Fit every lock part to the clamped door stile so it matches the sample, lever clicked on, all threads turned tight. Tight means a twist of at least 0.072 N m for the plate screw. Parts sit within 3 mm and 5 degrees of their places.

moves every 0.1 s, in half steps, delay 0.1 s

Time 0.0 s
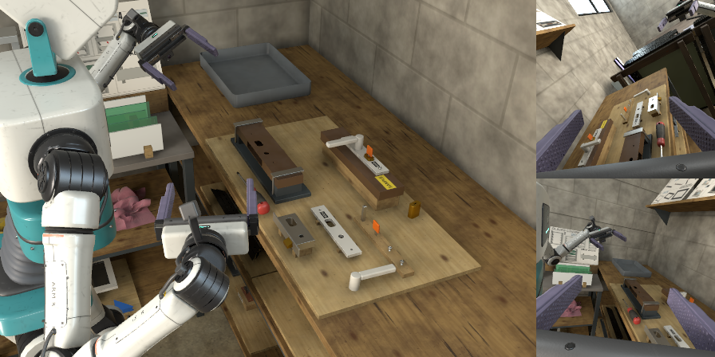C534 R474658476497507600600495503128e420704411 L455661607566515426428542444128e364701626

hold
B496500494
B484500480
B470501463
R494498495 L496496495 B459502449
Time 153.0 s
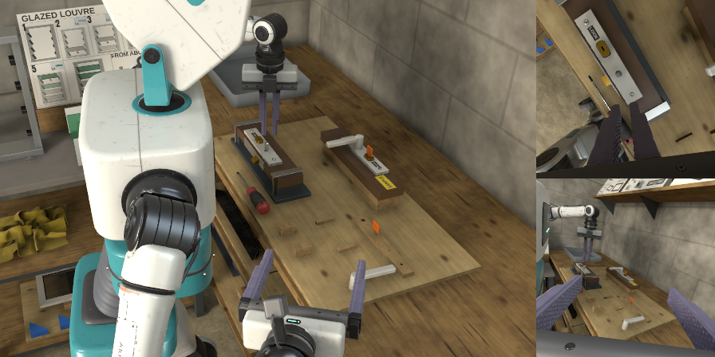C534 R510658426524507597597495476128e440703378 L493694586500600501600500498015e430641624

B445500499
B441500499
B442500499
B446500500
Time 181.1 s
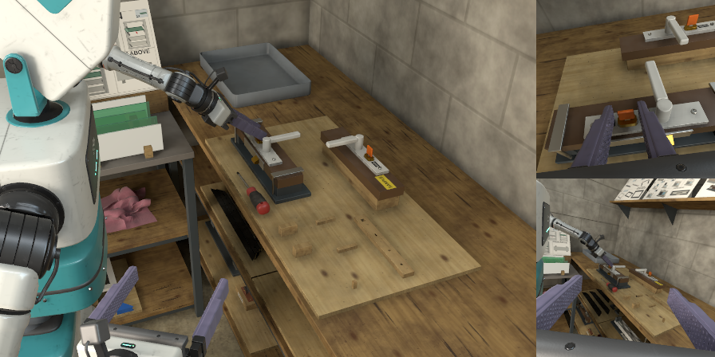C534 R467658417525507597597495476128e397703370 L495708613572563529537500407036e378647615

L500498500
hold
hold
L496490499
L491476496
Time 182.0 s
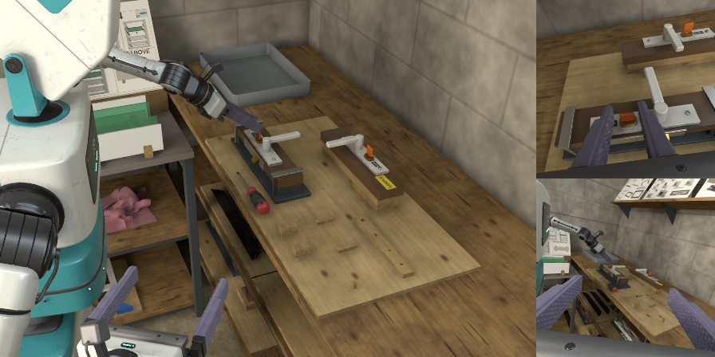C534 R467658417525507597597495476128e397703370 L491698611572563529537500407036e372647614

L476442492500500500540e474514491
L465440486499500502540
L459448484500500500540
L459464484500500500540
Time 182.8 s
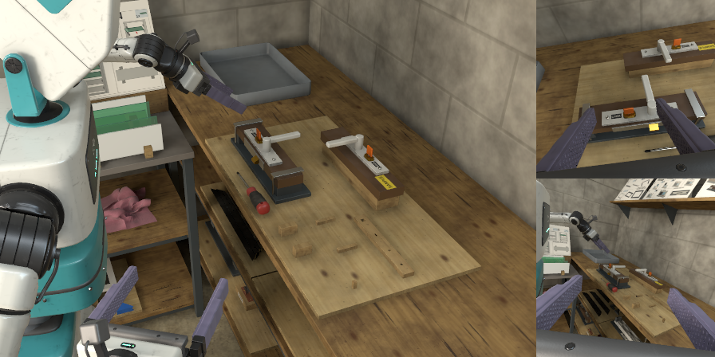C534 R467658417525507597597495476128e397703370 L479682606572563529538500407090e361652611

hold
hold
hold
hold
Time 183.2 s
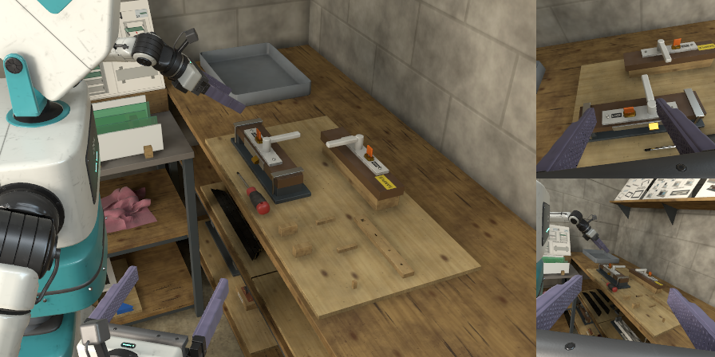C534 R467658417525507597597495476128e397703370 L479682607572563529538500407090e361652611

hold
hold
hold
hold
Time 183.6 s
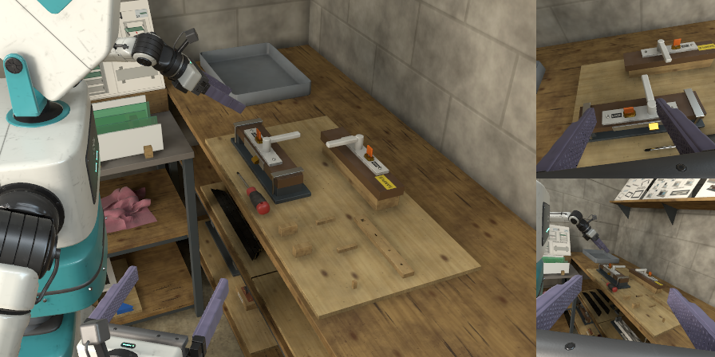C534 R467658417525507597597495476128e397703370 L479682607572563529538500407090e361652611

done
